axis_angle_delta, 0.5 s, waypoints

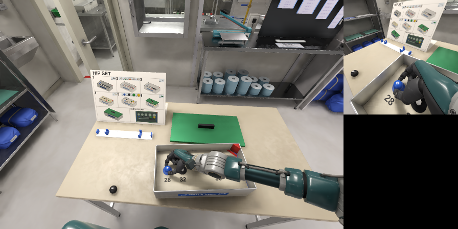R 352 128 77, -44 48 -76, 74 68 0, 12, tips 15 27 124, 16 64 125, 7 45 63, -10 43 56, -22 42 51. Base. Camera 127 25 692, 62 24 -74, 36 -93 0

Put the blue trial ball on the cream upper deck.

position: 0.0 0.0 -0.8; rotation: -0.60 -0.68 -0.42 0.1; gripper: 0.0; thumb: 0.1 1.5 -0.4; index: 0.2 -1.3 -0.4; middle: 0.0 0.0 0.0; ring: 0.0 0.0 0.0; little: 0.1 0.0 0.0
base: 0.0 0.0 0.0
